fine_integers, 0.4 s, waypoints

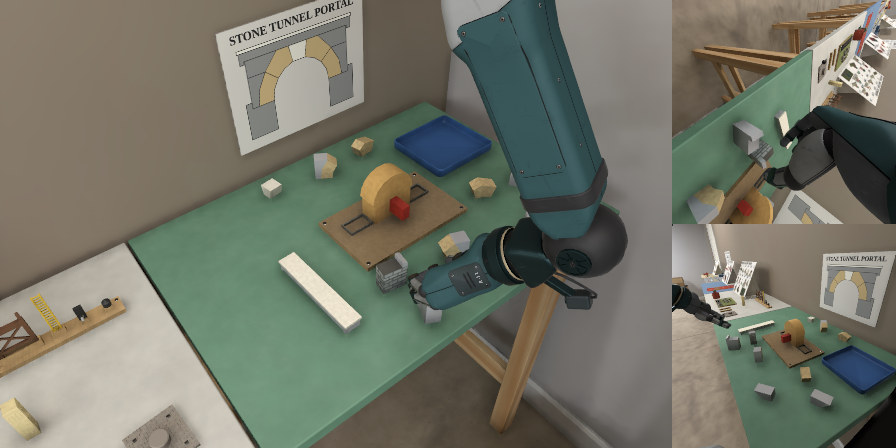R 379 -137 101, 32 -73 -61, 75 58 -31, 25, tips 15 19 124, 15 75 125, 6 43 74. Base. Camera 360 356 655, 22 -69 -69, -97 -25 -5
37939,-13665,10112,8772,21896,-8200,2480,1529,1927,12423,1546,7483,12518,609,4332,7443,0,0,0

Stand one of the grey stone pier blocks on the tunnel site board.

37966,-13657,8325,8772,21891,-8198,2441,1543,1900,12425,1517,7466,12541,603,4277,7415,-42,0,8
